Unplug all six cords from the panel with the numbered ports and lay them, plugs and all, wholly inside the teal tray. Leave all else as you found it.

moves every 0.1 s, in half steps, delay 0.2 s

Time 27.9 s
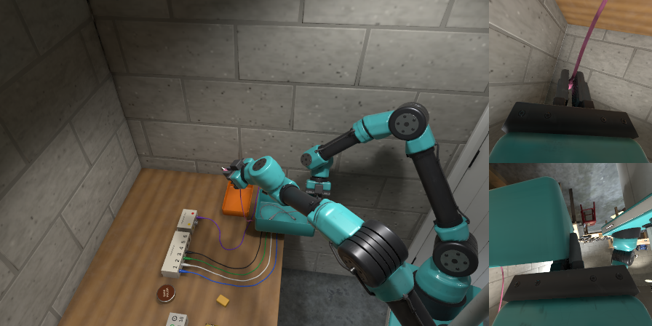C544 R568776468490576436599500485003 L485703456438552559440517422010

L547402520513514512500
L547404520511512512500
L547404520511514512500
L547404520511514512500
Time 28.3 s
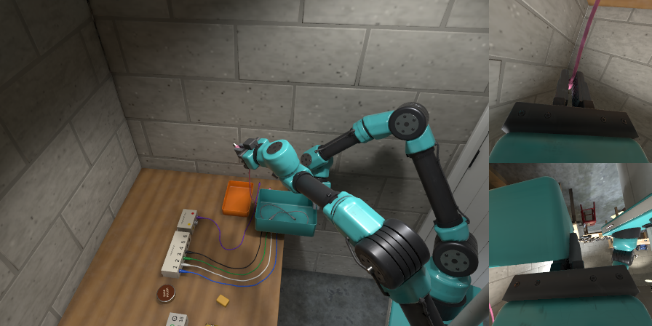C544 R568776468490576436599500485003 L495681460440541569431517430010

L547402520511514512500
L550402522511514512500
L547402518510512510500
L547402520511512512500
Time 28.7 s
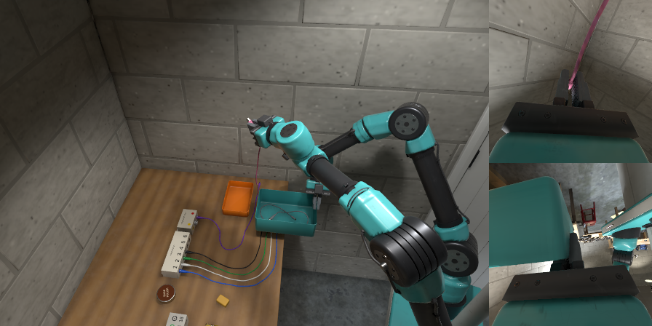C544 R568776468490577436599500485003 L506660465445530578422516439010

L547404520511512512500
L549402520511514512500
L549404518511514512500
L549402520511512512500
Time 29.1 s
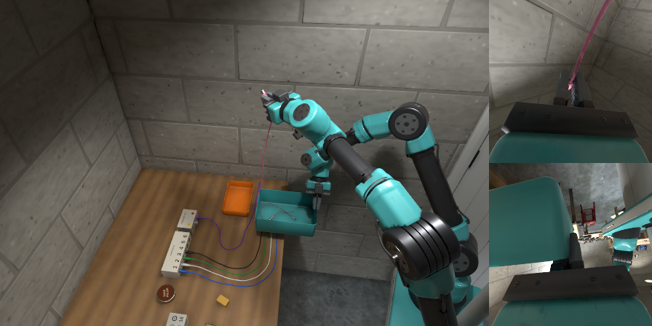C544 R568776468490577436599500485003 L517638469451519585416514448010

L549404520510512510500
L545408519508512510500
L542414515508512510500
L532438514508510508500
